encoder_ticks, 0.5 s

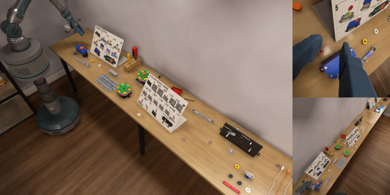R joints 49 46 108 -68 32 -71, 308 -511 1026, -25 -46 -85, -97 16 20, 39. Torso joints 380. Base. Camera -1666 -920 2235, 64 -8 -77, -15 -99 -1
2609,2573,3279,1270,2415,1236,39,380,0,0,2048

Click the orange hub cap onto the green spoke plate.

2608,2564,3281,1282,2418,1222,39,329,0,0,2048
